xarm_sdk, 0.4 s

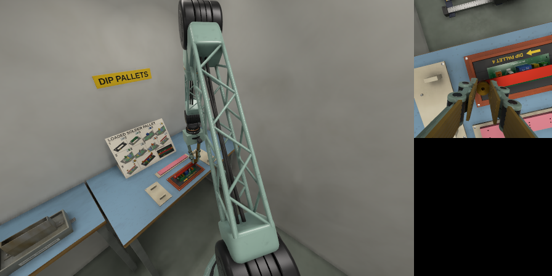R 623 -388 87, 0 0 -100, 36 93 0, 24. Base. Camera 39 144 803, 55 -62 -56, -75 -66 0
arm.set_servo_cartesian([622.5, -388.1, 86.8, 180.0, 0.0, 158.7])
arm.set_gripper_position(116)
base.move(0.0, 0.0, 0.0)

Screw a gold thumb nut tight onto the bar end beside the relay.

arm.set_servo_cartesian([622.5, -388.1, 87.0, 180.0, 0.0, 177.4])
arm.set_gripper_position(189)
base.move(0.1, 0.1, 0.0)
